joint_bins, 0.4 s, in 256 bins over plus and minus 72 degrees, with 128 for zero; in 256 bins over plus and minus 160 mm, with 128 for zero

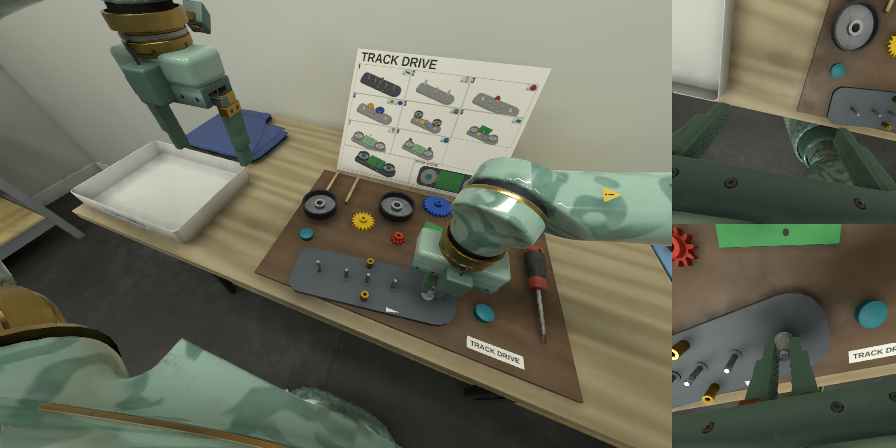R joints 113 26 -103 124 -115 93 -112, 384 -72 54, 1 0 -100, 0 -100 0, 13. L joints 142 68 -102 121 164 -131 103, 387 310 237, 0 0 -100, 0 -100 0, 110. Torso joints 247. Base. Camera 176 28 425, 59 23 -78, 36 -93 0

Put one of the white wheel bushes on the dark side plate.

127 128 128 128 127 128 128 0 128 128 128 128 128 128 128 255 128 128 128 128
